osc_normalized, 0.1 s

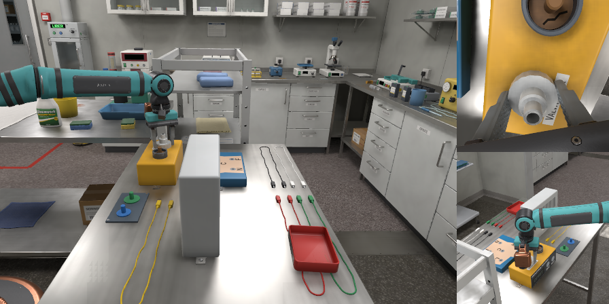R 726 297 980, 0 -1 -100, -95 -30 0, 56. Base. Camera 789 -829 1398, 15 91 -38, 99 -16 2

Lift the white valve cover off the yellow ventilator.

[0.002, -0.001, 0.006, -0.001, 0.005, -0.002, -0.35, 0.000, 0.000, 0.000]
